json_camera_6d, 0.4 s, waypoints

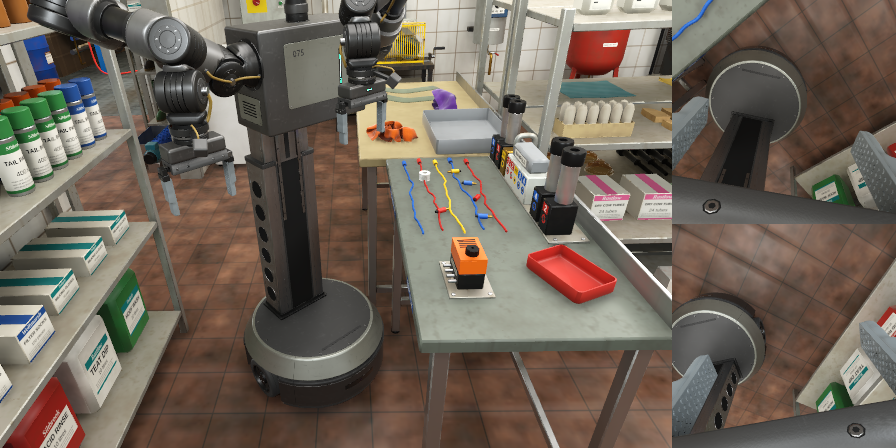R -260 -50 907, 4 86 50, -77 35 -54, 110. L 64 -220 1110, 4 86 50, -77 35 -54, 110. Base. Camera 660, -4 -86 -50
{"right": {"position": [-0.260, -0.050, 0.907], "rotation": [0.639, 0.364, -0.678, -0.768, 0.350, -0.536], "gripper": 0.110}, "left": {"position": [0.064, -0.220, 1.110], "rotation": [0.639, 0.364, -0.677, -0.768, 0.350, -0.537], "gripper": 0.110}, "base": [0.000, 0.000, 0.000]}

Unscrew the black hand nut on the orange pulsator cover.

{"right": {"position": [-0.260, -0.051, 0.907], "rotation": [0.638, 0.364, -0.678, -0.769, 0.349, -0.537], "gripper": 0.110}, "left": {"position": [0.065, -0.221, 1.111], "rotation": [0.639, 0.364, -0.678, -0.768, 0.349, -0.537], "gripper": 0.110}, "base": [0.036, -0.004, -0.230]}
